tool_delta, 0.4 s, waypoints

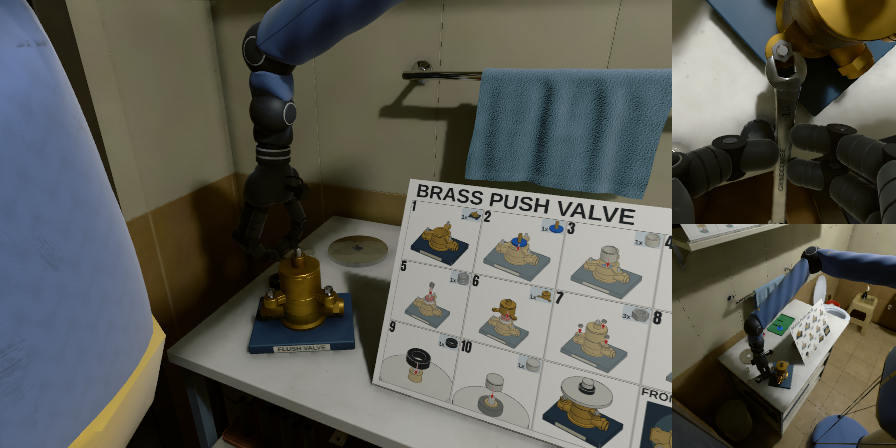R -133 390 721, -9 99 -6, -71 -11 -70, 6, tips 0 -15 159, 15 13 161, -15 13 161. Camera 1276, -2 42 91, 100 4 0

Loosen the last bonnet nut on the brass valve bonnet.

R496501497500500500494t500510494i500492495m500491495
